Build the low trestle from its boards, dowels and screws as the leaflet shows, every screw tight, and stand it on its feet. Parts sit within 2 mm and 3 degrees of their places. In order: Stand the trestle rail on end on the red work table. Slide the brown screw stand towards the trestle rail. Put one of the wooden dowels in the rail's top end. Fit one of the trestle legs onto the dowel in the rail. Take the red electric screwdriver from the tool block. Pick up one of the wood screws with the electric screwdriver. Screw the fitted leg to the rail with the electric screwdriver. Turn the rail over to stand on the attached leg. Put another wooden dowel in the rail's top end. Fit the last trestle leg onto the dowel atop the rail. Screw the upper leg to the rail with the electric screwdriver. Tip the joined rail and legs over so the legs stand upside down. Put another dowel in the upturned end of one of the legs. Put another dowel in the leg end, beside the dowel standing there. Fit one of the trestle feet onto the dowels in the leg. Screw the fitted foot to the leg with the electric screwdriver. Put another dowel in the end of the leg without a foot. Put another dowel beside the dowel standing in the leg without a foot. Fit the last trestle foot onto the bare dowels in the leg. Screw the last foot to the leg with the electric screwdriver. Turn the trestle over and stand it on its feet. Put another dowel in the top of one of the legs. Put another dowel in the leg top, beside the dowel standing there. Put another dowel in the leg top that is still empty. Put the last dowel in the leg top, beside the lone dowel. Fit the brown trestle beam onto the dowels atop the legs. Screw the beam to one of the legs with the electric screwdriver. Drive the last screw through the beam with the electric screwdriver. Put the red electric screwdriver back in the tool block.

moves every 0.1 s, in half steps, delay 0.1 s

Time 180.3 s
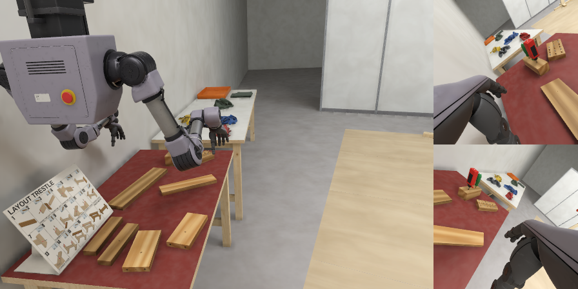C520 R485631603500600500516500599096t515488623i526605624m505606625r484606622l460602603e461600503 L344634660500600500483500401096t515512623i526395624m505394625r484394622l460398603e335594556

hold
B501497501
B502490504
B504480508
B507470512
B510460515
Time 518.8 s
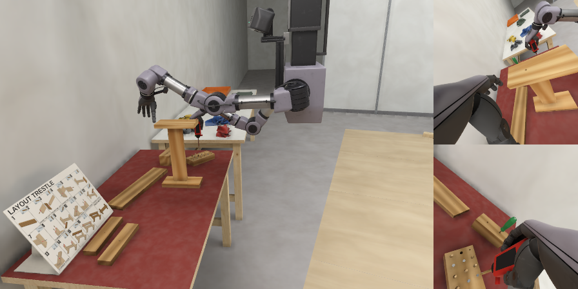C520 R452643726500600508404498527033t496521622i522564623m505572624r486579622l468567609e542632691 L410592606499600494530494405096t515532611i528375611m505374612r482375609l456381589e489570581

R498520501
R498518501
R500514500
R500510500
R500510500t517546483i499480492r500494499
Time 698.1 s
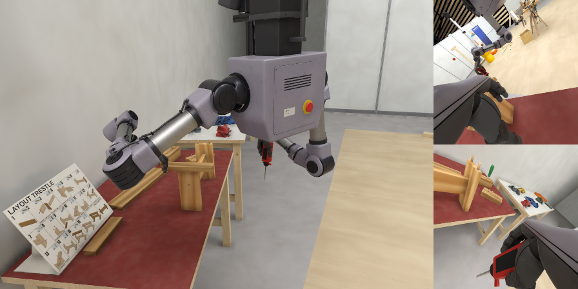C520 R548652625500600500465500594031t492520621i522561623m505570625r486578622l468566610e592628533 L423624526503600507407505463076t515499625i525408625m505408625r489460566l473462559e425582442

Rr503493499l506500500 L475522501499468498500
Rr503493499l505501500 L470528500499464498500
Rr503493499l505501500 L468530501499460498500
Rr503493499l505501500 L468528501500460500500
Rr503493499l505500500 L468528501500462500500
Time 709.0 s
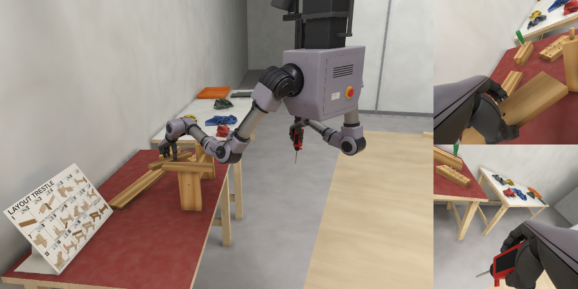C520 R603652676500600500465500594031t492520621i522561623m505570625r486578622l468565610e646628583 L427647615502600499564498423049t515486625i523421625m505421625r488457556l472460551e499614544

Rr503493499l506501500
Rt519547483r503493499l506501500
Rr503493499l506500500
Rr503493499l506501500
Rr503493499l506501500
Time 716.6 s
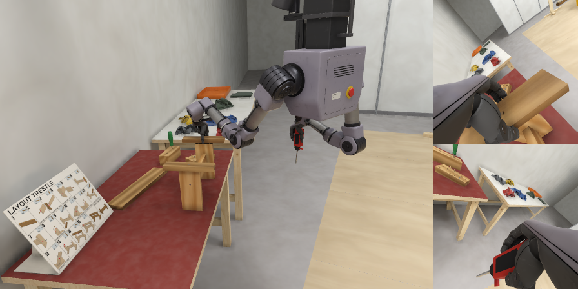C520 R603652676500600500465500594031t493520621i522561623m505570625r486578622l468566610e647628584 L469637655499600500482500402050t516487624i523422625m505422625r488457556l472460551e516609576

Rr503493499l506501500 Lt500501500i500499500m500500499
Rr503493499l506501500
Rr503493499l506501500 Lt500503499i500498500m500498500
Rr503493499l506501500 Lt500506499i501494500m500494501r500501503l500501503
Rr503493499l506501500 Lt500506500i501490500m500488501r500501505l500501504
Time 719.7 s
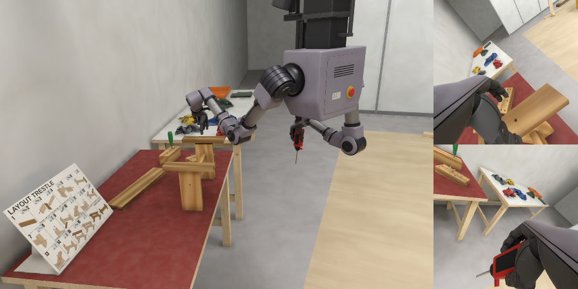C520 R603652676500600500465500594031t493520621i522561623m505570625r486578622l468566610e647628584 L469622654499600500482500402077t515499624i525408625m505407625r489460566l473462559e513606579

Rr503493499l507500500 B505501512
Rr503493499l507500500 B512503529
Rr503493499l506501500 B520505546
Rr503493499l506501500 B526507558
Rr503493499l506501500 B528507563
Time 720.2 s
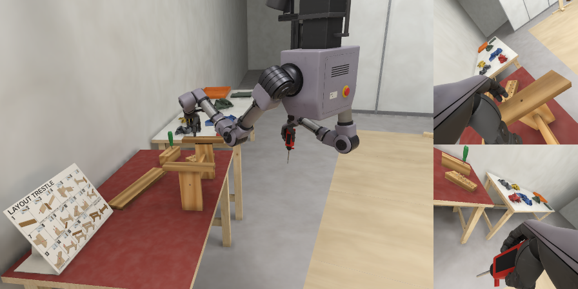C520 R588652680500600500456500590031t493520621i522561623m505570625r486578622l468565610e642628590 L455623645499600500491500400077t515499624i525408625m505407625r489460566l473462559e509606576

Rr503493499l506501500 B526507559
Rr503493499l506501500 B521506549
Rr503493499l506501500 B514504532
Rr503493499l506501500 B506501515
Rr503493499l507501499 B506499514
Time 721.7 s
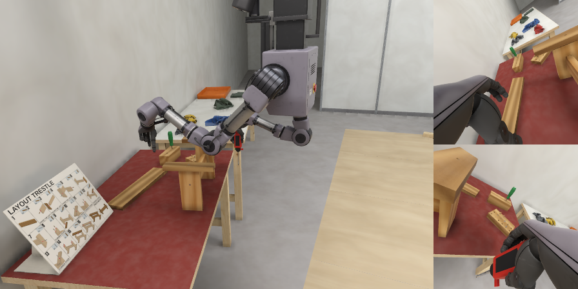C520 R515652682500600500423500564031t493520621i522561623m505570625r486578622l468566610e598628624 L409622596500600500533500406077t515499624i525408625m505407625r489460566l473462559e485606553

Rr503493499l506501500
Rr503493499l506501500
Rr503493499l506501500
Rr503493499l506501500
Rr503493499l506501500
Rr503493499l506501500
Rr503493499l506500499
R497498503r503493499l507500499
R482494515502498499500r503493499l506501500
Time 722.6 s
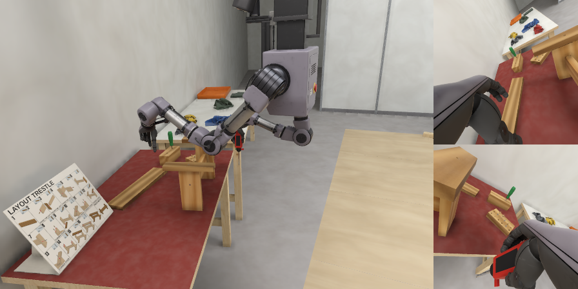C520 R515652682500600500423500564031t493520621i522561623m505570625r486578622l468566610e599628624 L409622596500600500533500406077t515499624i525408625m505407625r489460566l473462559e485606553

R463490528504496499500r503493499l506502500
R440486547506492500500r503493499l506502500
R427484558506490500500r503493499l506501500
R417480566508490499500r503493499l506501500
R414480567508490499500r503493499l506500500
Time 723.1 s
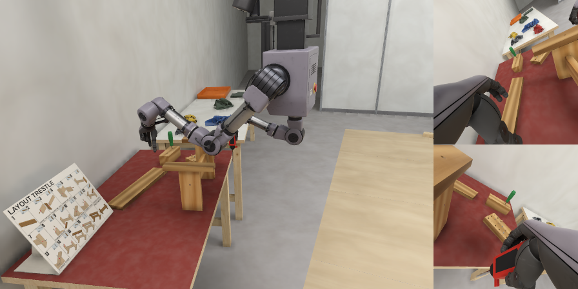C520 R504651690500600503420498560031t493520621i522561623m505570625r486578622l468566610e589629634 L409623596500600499533500406077t515499624i525408625m505407625r489460566l473462559e485606553

R412480568508490499500r503493499l506500500
R414480567508490499500r503493499l506501500
R414480567508488499500r503493499l506501500
R415480565508488499500r503493499l506501500
R425482559509490501500t519547483r503493499l506501500
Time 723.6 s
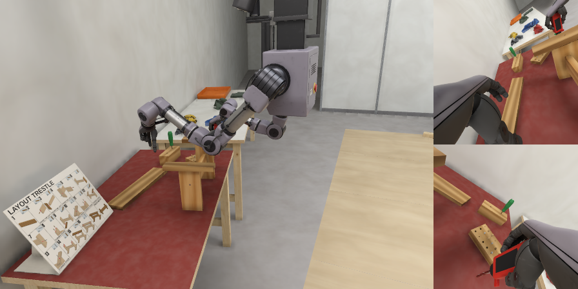C520 R482646708501600509414496552031t493520621i522561623m505570625r486578622l468566610e566625650 L409623596500600499533500406077t515499624i525408625m505407625r489460566l473462559e485606553

R435484551509492501500r503493499l506501500
R455490535r503493499l506501500
R470492522504498501500r503493499l506501500
R486496509t518547483r503493499l506501500
Rr503493499l507500499
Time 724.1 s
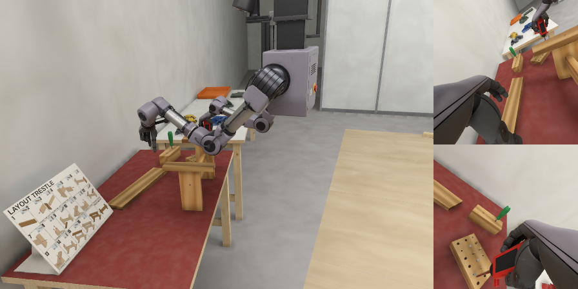C520 R467643720500599514412494546031t493520621i522562623m505570625r486578622l468566610e552617657 L409622596500600499533500406077t515499624i525408625m505407625r489460566l473462559e485606553

R500500500r503493499l507500499
Rr503493499l506501500
Rr503493499l506502500
Rr503493499l506502500
Rr503493499l506501500
Rr503493499l506501500
Rr503493499l506501500
R497506499501498502500r503493499l506501500
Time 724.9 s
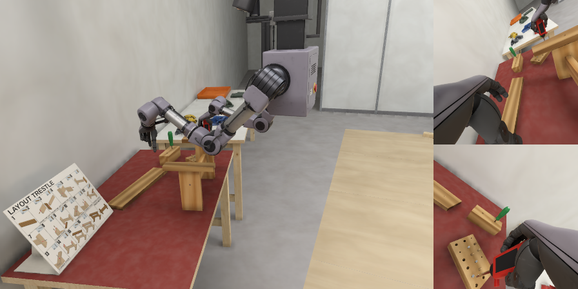C520 R467643720500599515412493546031t493520621i522561623m505570625r486578622l468566610e552617657 L409623596500600499533500406077t515499624i525408625m505407625r489460566l473462559e485606553

R495514498r503493499l506501500
R495520498r503493499l506501500
R497518499r503493499l506501500
R500514500r503493499l507501500
R500512500r503493499l507500500
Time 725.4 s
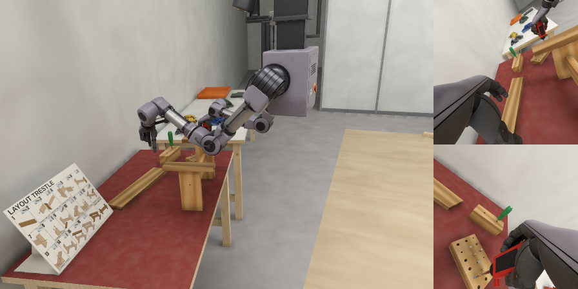C520 R466647720499599515411492545031t493520621i522561623m505570625r486578622l468566610e552618656 L409622596500600499533500406077t515499624i525408625m505407625r489460566l473462559e485606553

R498510501r503493499l507500500
R498510501r503493499l507501500
R502512499498500501500r503493499l506501500
R504514499m500485495r503493499l506501499
R504514499r503493499l506501499
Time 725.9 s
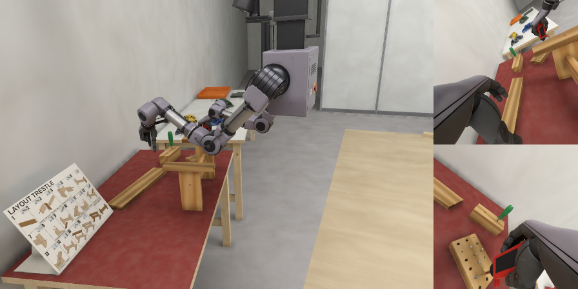C520 R466649720498599515411492545031t493520621i522561623m505570624r486578622l468566610e553618656 L409622596500600500533500406077t515499624i525408625m505407625r489460566l473462559e485606553

R501516497r503493499l506501500
Rr503493499l506501500
Rr503493499l506501500
Rr503493499l506500500
R505514496r503493499l506500500
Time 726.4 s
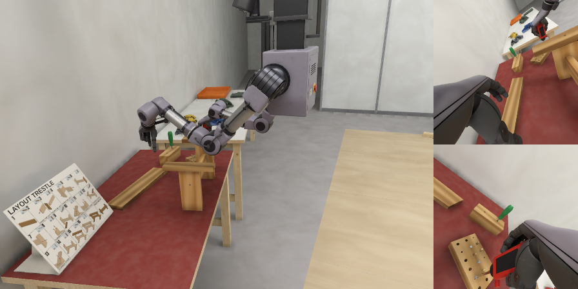C520 R466649720498599515411492545031t492519621i522561622m505569624r486577622l468566610e552618656 L409622596500600500533500406077t515499624i525408625m505407625r489460566l473462559e485606553

R505508496r503493499l506500500
R505500496r503493499l506501500
R504490499r503493499l506501500
R502478499500500500500r503493499l506501500
R499462503r503493499l506501500
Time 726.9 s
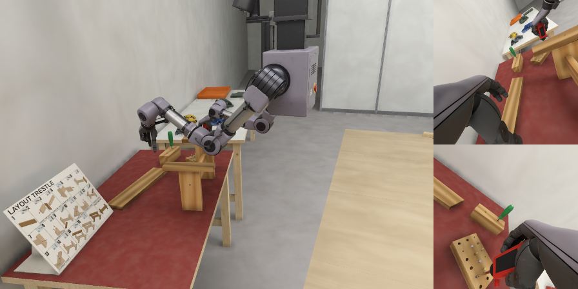C520 R466648720499599514411492545031t493519621i522561623m505570625r486577622l468566610e553618656 L409623596500600499533500406077t515499624i525408625m505407625r489460566l473462559e485606553

R498454501r503493499l506501500
R498454501r503493499l506501500
R500456500r503493499l506501500
R501466502r503493499l506501500
R499476503r503493499l506500499
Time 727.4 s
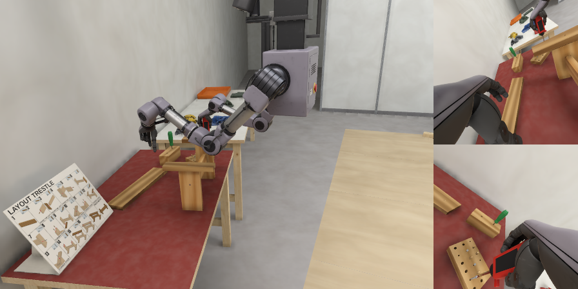C520 R466638720498599515411492545031t493519621i522561623m505570625r486577622l468566610e551617658 L409622596500600500533500406077t515499624i525408625m505407625r489460566l473462559e485606553

Rr503493499l506500499
Rr503493499l506501500
Rr503493499l506502500
Rr503493499l506502500
R500498500r503493499l506501500 Lt500496500i500502500m500502500
Rr503493499l506501500 Lt500493500i499506500m500505500
Rr503493499l506501500 Lt500493500m500505500
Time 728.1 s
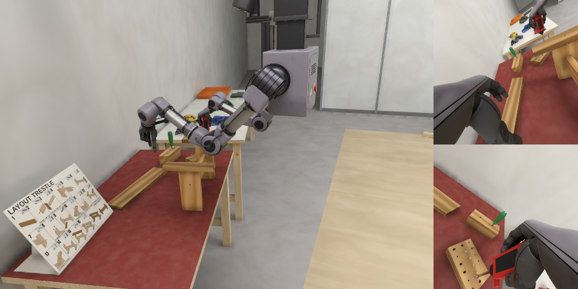C520 R466636720498599514411492545031t493519621i522561623m505570625r486577622l468566610e551616659 L409623596500600499533500406075t515498624i525408625m505408625r489460566l473462559e485606553

Rr503493499l506501500 Lt500493500i499506500m500505500
Rr503493499l506501500 Lt500494500i499505500m500505500
Rr503493499l506501500 Lt500494500i499505500m500505500
Rr503493499l506500500 Lt500495500i500505500m500505500
Rr503493499l506500500 Lt500496500i500505500m500505500
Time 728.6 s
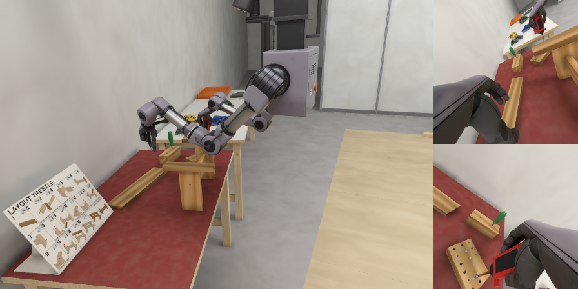C520 R466636720498599514411492545031t493519621i522561623m505570625r486577622l468566610e551616659 L409623596500600499533500406056t515488624i524418625m505416625r489460566l473462559e485606553

Rr503493499l506501500 Lt500496500i500505500m500505500
Rr503493499l506501500 Li500505500m500505500
Rr503493499l506501500 Lt500497500i500505500m500505500
Rr503493499l506501500 Lt500497500i500505500m500505500
Rt519548484r503493499l506501499 Lt500497500i500505500m500505500
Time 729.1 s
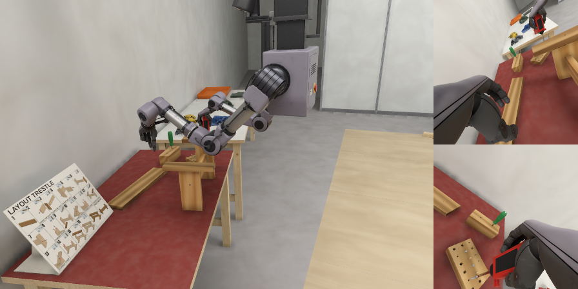C520 R466636720498599514411492545031t493519621i522561623m505570625r486577622l468566610e551616659 L409623596500600499533500406043t515482624i523425625m505424625r489460566l473462559e485606553

Rr503493499l506501499 Lt500497500i500505500m500505500
Rr503493499l506501500 Lt499497500i500505500m500505500
Rm500485494r503493499l506501500 Lt499497500i500505500m500505500
Rr503493499l506501500 Lt500497500i500505500m500505500
Rr503493499l506501500 Lt500496500i500505500m500505500
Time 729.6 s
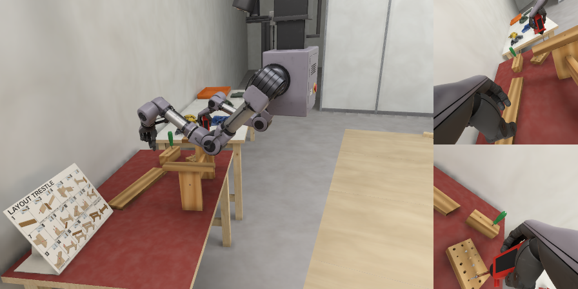C520 R466636720498599514411492545031t493519621i522561623m505570625r486577622l468565610e551616659 L409623596500600499533500406030t515478624i522433625m505432625r489460566l473462559e485606553

Rr503493499l506501500 Li500505500m500505500
Rr503493499l506501500 Lt500496500i500505500m500505500
Rr503493499l506501500 Lt500496500i500505500m500505500
Rr503493499l506501500 Lt500496500i500504500m500505500
Rr503493499l506501500 Lt500496500m500504500
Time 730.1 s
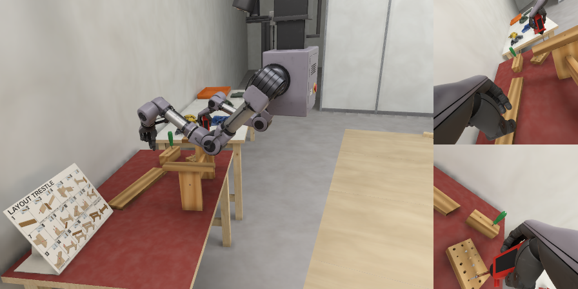C520 R466636720498599514411492545031t493519621i522561623m505570625r486577622l468565610e551616659 L409623596500600499533500406017t515473624i521441625m505440625r489460566l473462559e485606553

Rr503493499l506501500 Lt500496500
Rr503493499l506501500 Lt500496500
Rr503493499l506501500 Lt500496500
Rr503493499l506501500 Lt500496500
Rr503493499l506501500 Lt500499500i500501500
